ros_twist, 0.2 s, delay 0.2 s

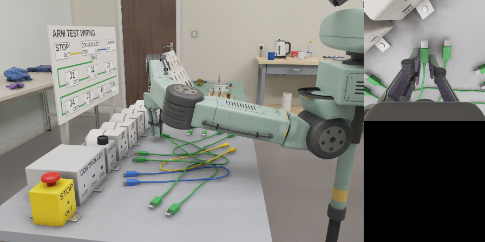R 717 -267 39, 0 0 -100, -58 -81 0, 15. Base. Camera 461 804 398, 15 -95 -28, -99 -15 0

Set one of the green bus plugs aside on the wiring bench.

twist: {linear: {x: -0.056, y: 0.200, z: 0.090}, angular: {x: -0.02, y: 0.01, z: 0.85}}
gripper: {position: 0.000}
cmd_vel: {linear: {x: 0.000, y: 0.000}, angular: {z: 0.00}}
